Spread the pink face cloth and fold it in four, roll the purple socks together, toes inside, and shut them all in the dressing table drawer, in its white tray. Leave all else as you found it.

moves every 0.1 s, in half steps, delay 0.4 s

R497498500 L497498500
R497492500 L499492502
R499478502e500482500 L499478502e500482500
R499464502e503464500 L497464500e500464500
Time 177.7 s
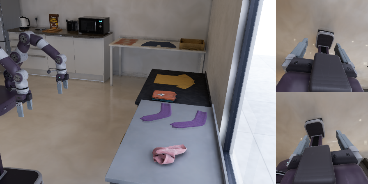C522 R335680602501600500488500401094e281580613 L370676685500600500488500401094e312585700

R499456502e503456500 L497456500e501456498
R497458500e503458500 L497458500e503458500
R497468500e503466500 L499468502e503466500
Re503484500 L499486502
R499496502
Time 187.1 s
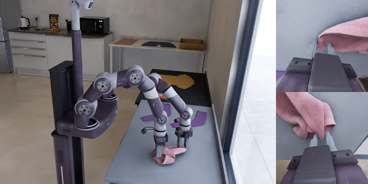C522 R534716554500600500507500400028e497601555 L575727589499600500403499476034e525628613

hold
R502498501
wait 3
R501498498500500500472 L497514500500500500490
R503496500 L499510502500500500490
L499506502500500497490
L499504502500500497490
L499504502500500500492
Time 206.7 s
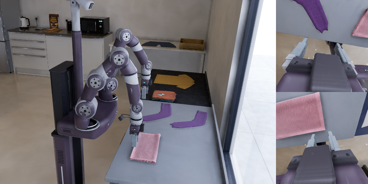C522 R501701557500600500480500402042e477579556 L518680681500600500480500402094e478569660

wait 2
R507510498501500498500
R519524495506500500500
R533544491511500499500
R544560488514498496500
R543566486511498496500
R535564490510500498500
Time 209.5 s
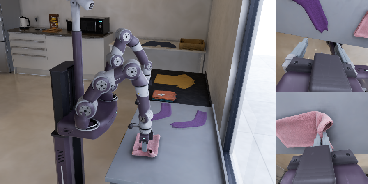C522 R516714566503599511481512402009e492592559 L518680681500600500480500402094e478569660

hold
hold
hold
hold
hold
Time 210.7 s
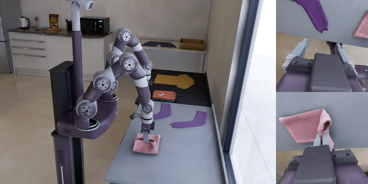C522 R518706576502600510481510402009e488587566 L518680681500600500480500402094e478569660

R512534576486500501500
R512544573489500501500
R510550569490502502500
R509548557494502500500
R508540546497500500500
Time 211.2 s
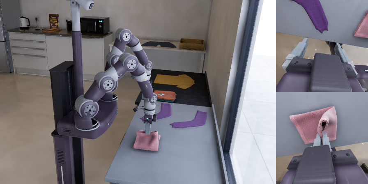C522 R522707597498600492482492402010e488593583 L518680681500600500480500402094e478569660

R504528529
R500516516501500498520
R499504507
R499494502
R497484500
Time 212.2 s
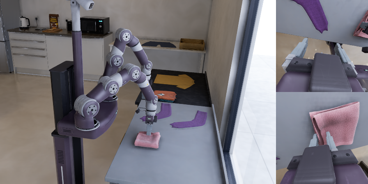C522 R525719617497598483482483403030e492610600 L518680681500600500480500402094e478569660

R499486457505530494500 L559526445500546500500
R499496452504534493503 L567530439498552499494
R498498449504536493500 L570532436498556499500
R498496449504536493500 L570532436500556497494
R497496451505536494500 L570530436500556497500
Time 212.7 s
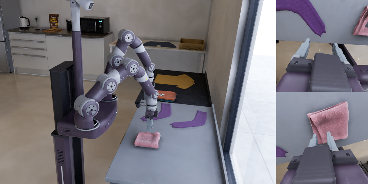C522 R525709613498599488471488405033e489601594 L525683676499600500464500407078e484571659

R496498449505536494504 L570530436498556499494
R498498449505536494500 L570530436498556499500
R499498452505536494500 L570530436498556499494
R497498451505536494500 L571532437498556499500
R498496449507536495503 L571532437498556496494
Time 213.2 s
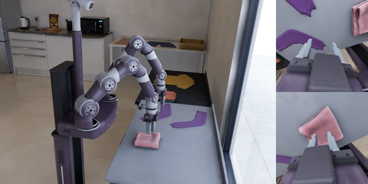C522 R526708600501600493441495420036e489595585 L544692659499600501423500436066e501580653

R497496451507534495500 L570530436498556496500
R497498451507534495500 L570530436498554499496
R499498452505534497500 L567528439498552499500
R498498456505532497500 L562526445500548497500
R497498466504524498500 L549520457498538496500
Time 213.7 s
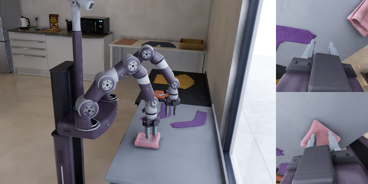C522 R526708586505600498417503445043e490592576 L564701643499600500401499483048e516593645

R498498477503516500500 L529512472497526497500
R498498490 L514504486
R497498497
L498498499501500498500
L497498500
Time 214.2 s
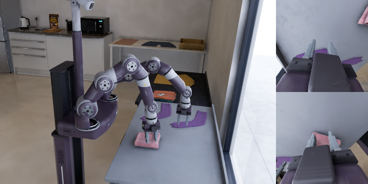C522 R526708575508600502405508471043e490590567 L581709628499600500404499528044e526610636

hold
hold
hold
hold
L497498500
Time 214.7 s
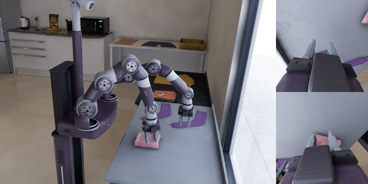C522 R526708573508600502404508475043e490589566 L583710627500600500406500533044e527612635

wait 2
B501502500
B503509500
L499498502 B506518500
B509528501
B512537501
B515545501
B517551501
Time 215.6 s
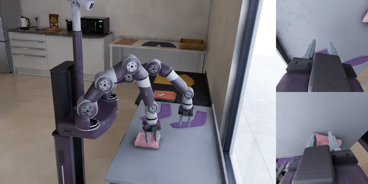C522 R527708575508600502404509475043e491590568 L584709628500600501406500533044e528612637

B519557501
B520561502
B521563502
B521564502
B521563501
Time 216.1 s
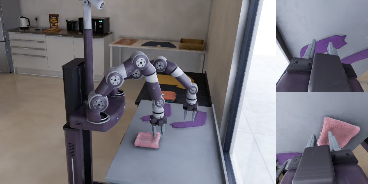C522 R540708597508600502404508474043e502590587 L597710650500600500405500533044e539612656

B520562501
B519557501
B517552502
R497498497501500498500 B515546501
B513539501
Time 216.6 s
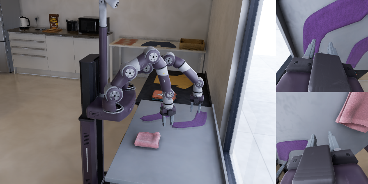C522 R558708629508600502404508474043e521590619 L615710683500600500405500532044e557612688

B511531501
B507522501
B504512500
hold
hold
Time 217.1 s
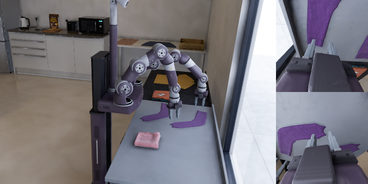C522 R572708654508600502404509473043e535589644 L628710708500600500405500532044e571612714

hold
hold
hold
R498512499 L505512497
R497526495500502500500 L509526489500502500500
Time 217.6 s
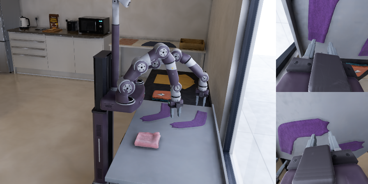C522 R574708657508600503404509473043e538589650 L630710711500600500405500532044e574612719

R498542490 L516542484
R496556489500502500500 L519556484498502499500
R495556493 L513558490498502499500
R497548497498502499500 L505550494
R496534499 L500536497
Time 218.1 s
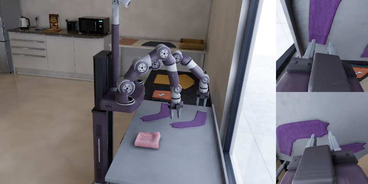C522 R574712657508600502404509474043e540591650 L632714710499600500405499532044e576615719

R497520500 L498522499
R496510499
hold
L497506500
hold
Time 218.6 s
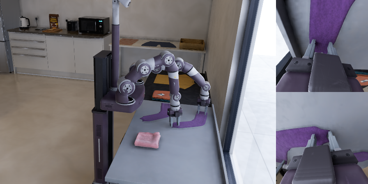C522 R574725656508600501404508475043e547602651 L635727708500600500406500533044e579629717

R500502500501500498490 L497504500500500500490
R504502501501500498490 L497504500500500500490
R510502503501500498490 L497504500500500500490
R510502503500500500490 L496504502500500500490
R509502502500500500490 L497504500500500500490
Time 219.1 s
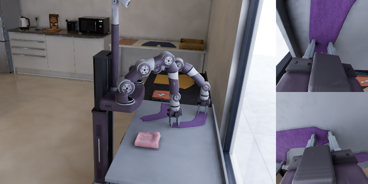C522 R574725655508600501404508475041e548603651 L635727708500600500406500533044e579629717

R506502502501500498490 L497504500502500501490
R502500501501500498494 L497500500502500501490
R503488500500500500493 L494490500500500500493
R506474502 L492476501500500500493
R510452501500498500495 L486452504500498500495
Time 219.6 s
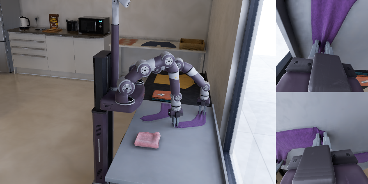C522 R576726656508600501403508475013e548603651 L635727708500600500406501533015e579629717

R515434497500494503500 L482434506500494500500
R525432489500488503500 L481432510500488500500
R535438483500480503500 L484438513500480500500
R542444478499476502500 L487444515499476502500
R541454477497476503500 L487452515500476503500
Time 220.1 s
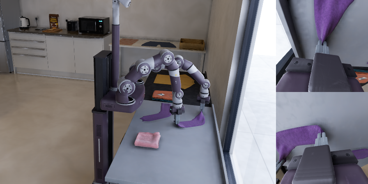C522 R578718656508600502404508474002e546599651 L634720709500600500405500532004e578624717

R530466483499480502500 L490466512502480501500
R520476488500486500500 L492476509500486500500
R508488494
R500496497500498500500 L497496500500498500500
hold
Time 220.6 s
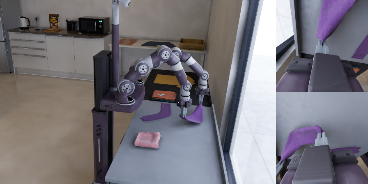C522 R588703651505600502410505456002e542592646 L630706712500600500401500514004e573610720

hold
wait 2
B499500500
B493502500
B480505500
L493494502 B466508500
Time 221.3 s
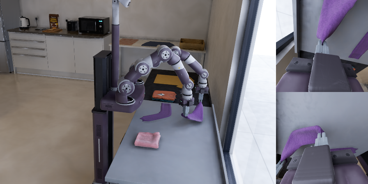C522 R590701650505600502412505452002e542592644 L630704713500600500400500509004e572608721

B454511499
B447513499
B442514500
B443513500
B447512500
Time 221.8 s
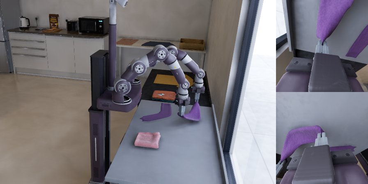C522 R581701654504600503412505452002e534591648 L621704717500600500400500510004e564607724

B454511500
B464509499
B478505499
hold
hold
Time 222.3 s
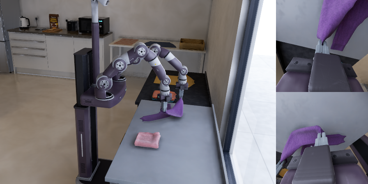C522 R552701667505600502412505452002e507592660 L592703730500600500400500510004e537608737

hold
hold
hold
hold
hold
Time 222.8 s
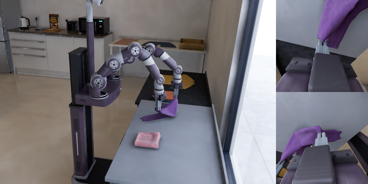C522 R545701670504600502412505452002e497592665 L585704733500600500400500510004e527608741

hold
hold
hold
hold
hold
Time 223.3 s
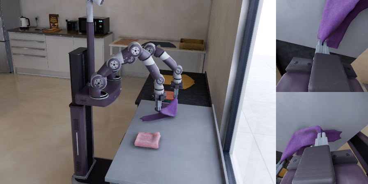C522 R544701671505600502412505452002e497592665 L585704733500600500400500510004e527607741

hold
hold
hold
hold
hold
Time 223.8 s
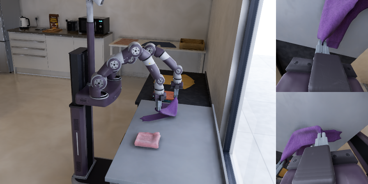C522 R544701670505600502412505452002e497592665 L585704733500600500400500510004e527607741

hold
hold
hold
hold
hold
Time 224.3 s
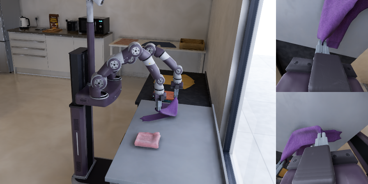C522 R544701670505600502412505452002e497592665 L585704733500600500400500510004e527607741

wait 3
R489506501 L492506501
R479518503 L483516504
R467532509 L470530511500498500500
R457542516500498500500 L459542518
R452546523 L455546522
R451546527 L454546527
R455540525 L457542526
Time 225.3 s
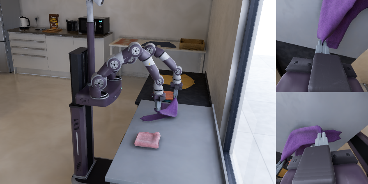C522 R543703671505600502412505452002e497592665 L583706734500600500400500510004e527607741

R459536523 L461538525
R465534520 L465532523
R470528517 L469526518
R476520513 L476520513
R481512507500500500540 L485512508501500498536
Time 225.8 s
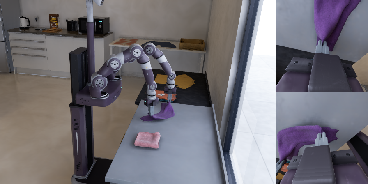C522 R531715677505600502413505452002e499596670 L572718740500600499400500509004e527607744

R480504496500500500540 L489504504
R476496488500500500540 L494496500
R485486487501500498522 L498482499
R495480491 L498468499500498500504
R498474493 L501448493500490500500
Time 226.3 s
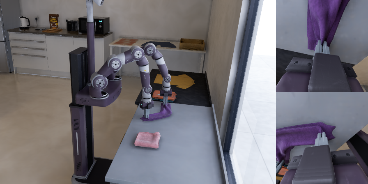C522 R524723681505600502413505452002e500600675 L565725744500600500400500509021e527608746

R498470493 L503432487500478500504
R498478493 L508426478500462500500
R498488496 L513424469500448500504
L516426466500442503500
L515428463500438503500
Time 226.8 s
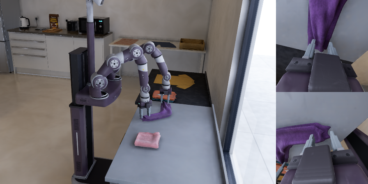C522 R521719679505600503413506452053e497596673 L565719744500600500400500506044e525604746

R500498500 L514432465500440500500
L513436469500444500500
L509450476499456502500
L506468484499472502503
L502484491500486500500
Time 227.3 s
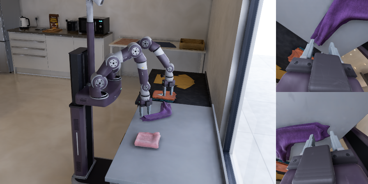C522 R521716678505600503413506452053e496594672 L569699736500600500409500459052e518594742

hold
hold
hold
hold
hold
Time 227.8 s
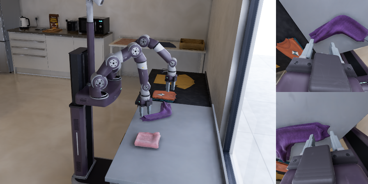C522 R521716678505600503413506452053e496594672 L572688731500600500428500431055e515591740

R496508502500500500504
R495520503501500498500
R495534503
R496540502
R497532500
R497520500501500498460
R505508504501500498460
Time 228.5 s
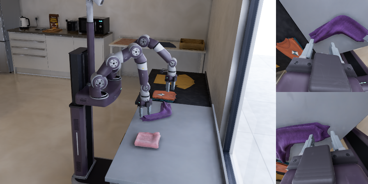C522 R521718678505600503413506452057e497596672 L572688731500600500428500431055e515591740

R510502506498500499460
R512504507500500500491
R510504506500500500495
R507504504
R502502501
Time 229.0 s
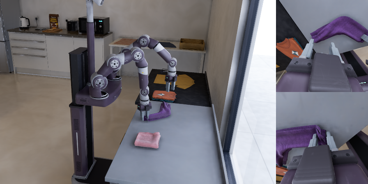C522 R521725679506600504413507452018e500602673 L571688731500600500428500431055e515591740

R505490504500500503500
R511474509496500507500
R526458516491500514500
R542454522489500519500
R554472529486500522500
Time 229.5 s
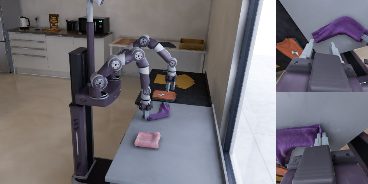C522 R524725680506600503413507452005e501602674 L571688731500600500428500431055e515591740

R557498532486500522500
R545516525490500518500
R527518515495500512523
R510508506498500506500
R499496502500500500535
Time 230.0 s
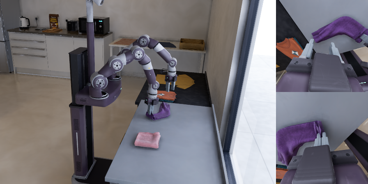C522 R532717685492600495413491452005e502602678 L571688731500600500428500431055e515591740

R497482497502500494500
R498468496505498491500 L497498497
R494456485506494490500 L495500496
R487448468507488488500 L492502494
R473448448509482489500 L489502488
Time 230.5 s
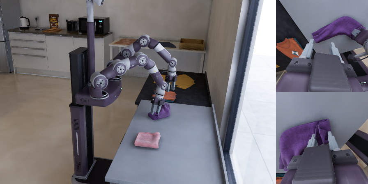C522 R540719690482598490414479453040e507612682 L572688731500600500428500431055e515591740

R460452432508478494500 L486502486
R454456422505476494500 L484504484
R454460422505474494500 L484506484
R455462426505474494500 L481508482498502499500
R460464430504476495503 L475508477
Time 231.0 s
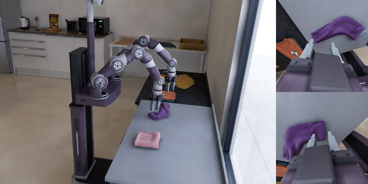C522 R537708683492600495417491445040e500597675 L571689729500600500428500431055e515591740

R468472442503478497500 L462512465500506500500
R477480452501480498500 L447518451500508500500
R485486462500480500500 L437522439500510500500
R489490470499482502504 L432522435500512500503
R490490471497484500500 L430522434500514500500
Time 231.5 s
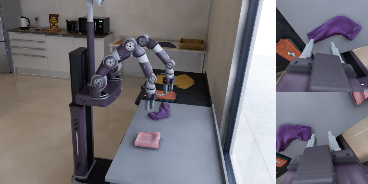C522 R526698663499600500432499427043e487583661 L566691724500600500427500431055e513590737

R490490471498482499500 L430522434499514502500
R490490471500482500500 L429524432499514502500
R490490471500484500503 L429524432499514502500
R492490472500484500500 L433522433499512502500
R492490475499484502500 L438520440499512502500
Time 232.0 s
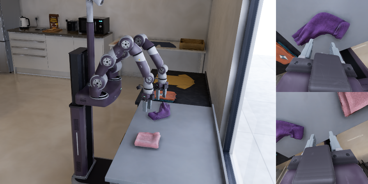C522 R522694652500600500446500416047e483580655 L550697708501600501421501439058e507588727

R493492481499488502500 L452514454500510500500
R496494489500492500500 L469508471498506499500
R497496497 L485504487
hold
L499500502499500502500
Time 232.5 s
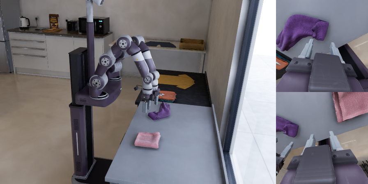C522 R520692644500600500461500408050e480578651 L532704689500600501414500449058e500589715

hold
hold
hold
hold
hold
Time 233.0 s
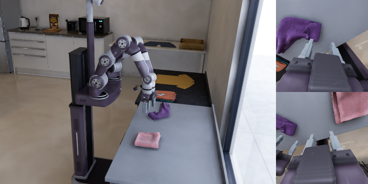C522 R519691643500600500464500407050e479578651 L528705685500600500412500452058e499590712

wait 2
L506510502503500497492
L515524504502500494489
L525542505503500490500
L530554505506500487500
L524558502506500490500
L516554500504500493500
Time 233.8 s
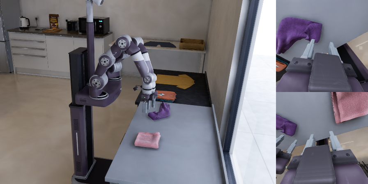C522 R519691643500600500464500407050e479578651 L529707685501600501412502452047e499591712

L507548501
L502540501
L499530502
L499520504498500499460
L505510507500500500460
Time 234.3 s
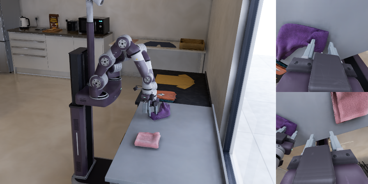C522 R519691643500600500464500407050e479578651 L535721686509599505413510452047e505602706

R500500503 L512508510500500500460
L511510512499500502490
L508512509500500503495
L506512508500500503495
L502508507
